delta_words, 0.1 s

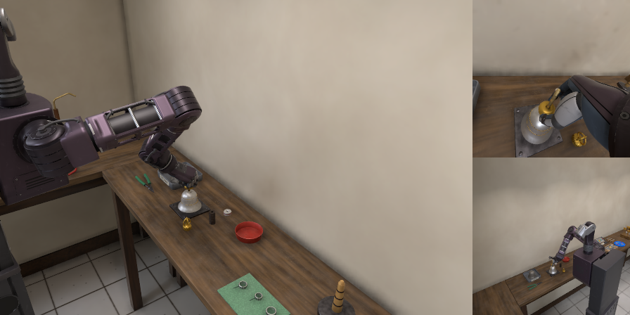R -157 665 1091, 2 94 35, 100 0 -6, 16, tips 13 20 104, 12 59 105, 5 37 55, -8 36 48, -18 35 44. Base. Camera 768, 1 46 89, 100 -1 0

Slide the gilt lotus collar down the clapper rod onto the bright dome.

R down 14 tipaway 0 close 15t500507499i502492498m500500500l501500500 B500500500
